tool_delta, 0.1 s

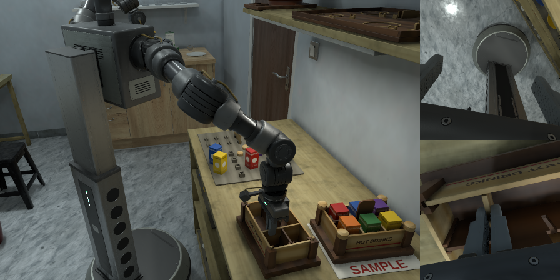R 169 680 718, 0 100 0, -25 0 97, 5. L -349 356 1572, 0 100 0, 76 0 -65, 110. Base. Camera 770, -1 46 89, 100 2 0

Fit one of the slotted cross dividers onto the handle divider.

R500500501500500500510 L500501500 B500500500
